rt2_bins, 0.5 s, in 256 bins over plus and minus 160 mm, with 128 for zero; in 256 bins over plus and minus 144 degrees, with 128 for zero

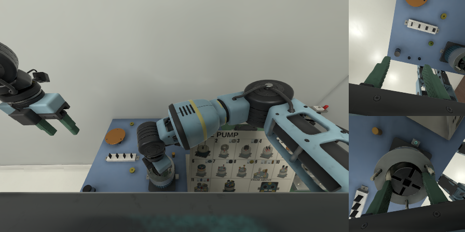R 291 56 129, 3 -5 -100, -79 -62 1, 55. L 324 338 321, 0 -1 -100, 3 -100 1, 60. Base. Head 0 46. Camera 92 0 622, 70 0 -72, 0 -100 0

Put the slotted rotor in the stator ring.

0 125 128 128 128 128 129 150 128 128 128 128 128 128 116 128 128 128 128 128
